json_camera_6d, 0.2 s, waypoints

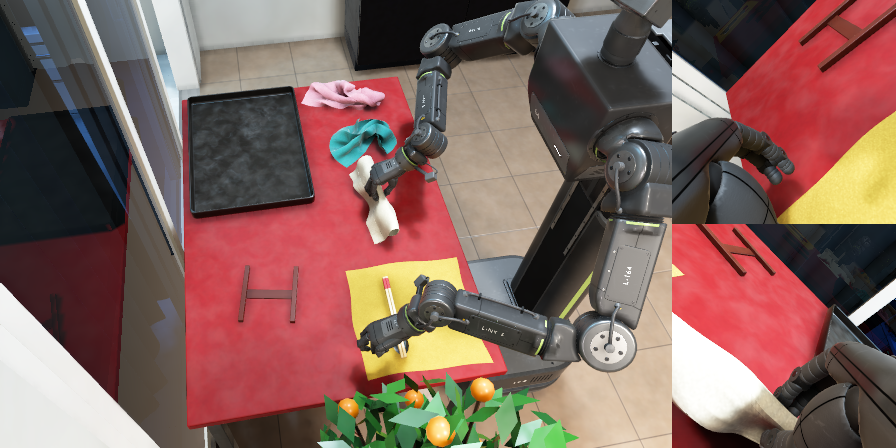R 113 -74 1429, -11 61 79, -97 10 -22, 7, tips 12 29 104, 19 48 105, 5 49 104, -9 36 47, -18 35 43. L 95 256 1174, -1 59 81, 99 -12 10, 45, tips 13 -11 104, 20 -68 105, 6 -68 105, -8 -34 55, -18 -33 50. Base. Camera 1161, 1 -59 -81
{"right": {"position": [0.113, -0.074, 1.429], "rotation": [0.211, 0.789, -0.577, -0.971, 0.103, -0.215], "gripper": 0.007, "thumb": [0.012, 0.029, 0.104], "index": [0.019, 0.048, 0.105], "middle": [0.005, 0.049, 0.104], "ring": [-0.009, 0.036, 0.047], "little": [-0.018, 0.035, 0.043]}, "left": {"position": [0.095, 0.256, 1.174], "rotation": [-0.155, -0.796, 0.585, 0.988, -0.120, 0.098], "gripper": 0.045, "thumb": [0.013, -0.011, 0.104], "index": [0.020, -0.068, 0.105], "middle": [0.006, -0.068, 0.105], "ring": [-0.008, -0.034, 0.055], "little": [-0.018, -0.033, 0.050]}, "base": [0.000, 0.000, 0.000]}

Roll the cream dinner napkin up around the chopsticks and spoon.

{"right": {"position": [0.109, -0.080, 1.414], "rotation": [0.211, 0.788, -0.578, -0.952, 0.032, -0.304], "gripper": 0.000, "thumb": [0.014, 0.042, 0.100], "index": [0.018, 0.040, 0.103], "middle": [0.004, 0.044, 0.102], "ring": [-0.009, 0.036, 0.047], "little": [-0.018, 0.034, 0.043]}, "left": {"position": [0.095, 0.256, 1.174], "rotation": [-0.155, -0.796, 0.585, 0.988, -0.120, 0.098], "gripper": 0.044, "thumb": [0.013, -0.011, 0.104], "index": [0.020, -0.068, 0.105], "middle": [0.005, -0.068, 0.105], "ring": [-0.008, -0.034, 0.055], "little": [-0.018, -0.033, 0.049]}, "base": [0.000, 0.000, 0.000]}
